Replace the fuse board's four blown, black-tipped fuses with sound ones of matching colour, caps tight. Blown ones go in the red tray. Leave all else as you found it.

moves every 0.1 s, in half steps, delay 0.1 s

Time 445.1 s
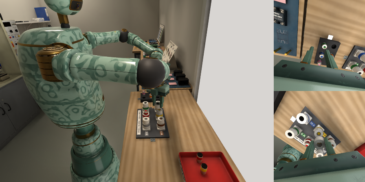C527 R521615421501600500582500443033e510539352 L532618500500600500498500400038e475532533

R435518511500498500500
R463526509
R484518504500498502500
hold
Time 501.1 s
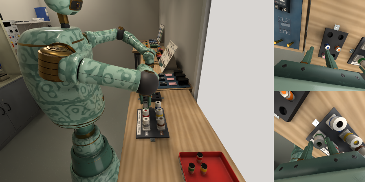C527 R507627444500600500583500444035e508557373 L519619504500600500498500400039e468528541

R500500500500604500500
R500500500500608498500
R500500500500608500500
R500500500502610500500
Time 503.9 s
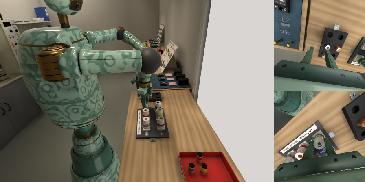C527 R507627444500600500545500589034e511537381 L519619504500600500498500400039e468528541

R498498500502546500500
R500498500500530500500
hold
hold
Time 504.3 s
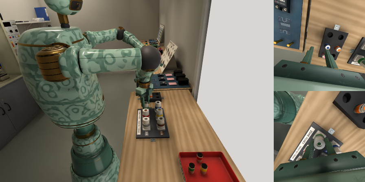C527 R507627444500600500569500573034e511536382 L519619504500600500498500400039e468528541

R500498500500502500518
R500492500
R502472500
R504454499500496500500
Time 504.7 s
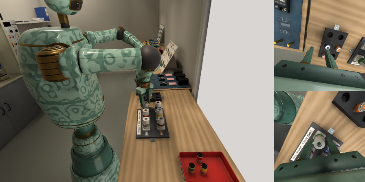C527 R507627444500600500569500572052e511535381 L519619504500600500498500400039e468528541

R520458499500484500500
R537472500500472500500
R545486500500468500500
R547494499500468500500
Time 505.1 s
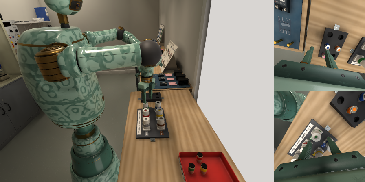C527 R513618444500600500558500582052e511532379 L519619504500600500498500400039e468528541

R545502498500466500500
R543506500500466500500
R539520499500472500500
R531532499500478500500
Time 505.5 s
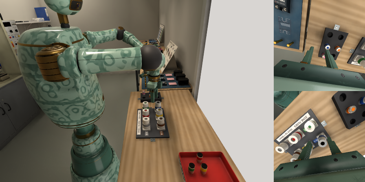C527 R522619444500600500538500593052e511535378 L519619504500600500498500400039e468528541

R516538500
R504536501
R500522500
hold
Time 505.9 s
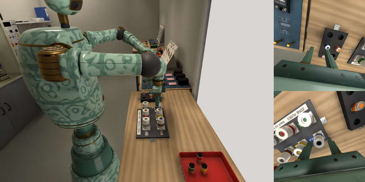C527 R527627444499600500529500596052e510542380 L519619504500600500498500400039e468528541

hold
hold
R498498499500498500460
R497500497500498500460
R499500496500494500462
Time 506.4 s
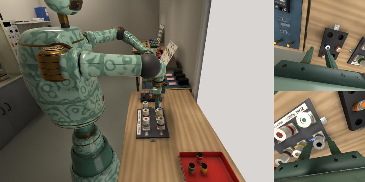C527 R526628444500600500528500596038e510542380 L519619504500600500498500400039e468528541

R500500498500482500500
R500500498500446500500
R500500498500408500500e499510494
R500500498500392500500
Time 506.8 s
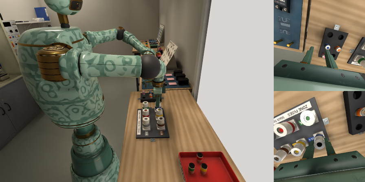C527 R526627443500600500509500600033e510544379 L519619504500600500498500400039e468528541

R500500498500390500500
R500500498500392500500
R500500498500392500500
R500500498500390500500
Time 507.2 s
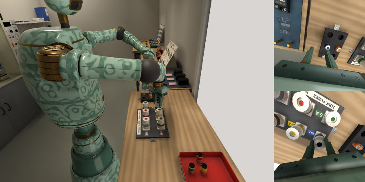C527 R526627443500600500425500566033e510548377 L519619504500600500498500400039e468528541

R498500500500390500500
R498500500500392500500e499510496
R498500499500392500500
R498500499500390500500
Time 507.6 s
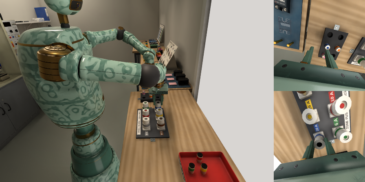C527 R527627443500600500400500499033e509550377 L519619504500600500498500400039e468528541

R498500499500390500500
R498500499500392500500
R496500499500392500500
R496500499500390500500
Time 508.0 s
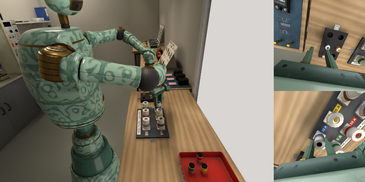C527 R527627443500600500434500425033e509554376 L519619504500600500498500400039e468528541

R496500499500390500500
R495500497500392500500e498506499
R495500497500392500500
R495500497500390500500
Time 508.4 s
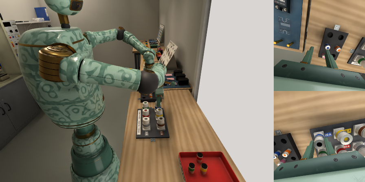C527 R527627444500600500511500401033e508556375 L519619504500600500498500400039e468528541

R495500497500394500500
R495500497500414500500
R497500497500446500510
R497500495500514500500
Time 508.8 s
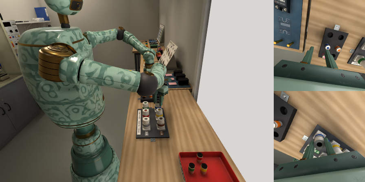C527 R527627444500600500580500440033e507559375 L519619504500600500498500400039e468528541

R497500497500578500500
R498498500500604500500
R499498502500608500500
R499498502500610500500
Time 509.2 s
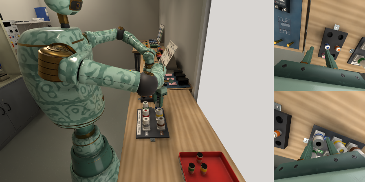C527 R526627443500600500545500411043e507558375 L519619504500600500498500400039e468528541

R500500500500610500500
R500498500500608500500e505484503
R498498500500608500500
R498498500500610500500
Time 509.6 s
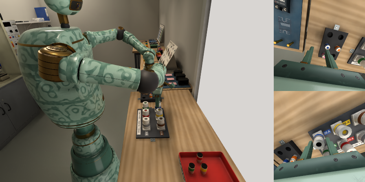C527 R527627443500600500454500411043e509554376 L519619504500600500498500400039e468528541

R500498500500610500500
R500500498500608500500
R500500498500608500500
R500498500500608500500e505476505
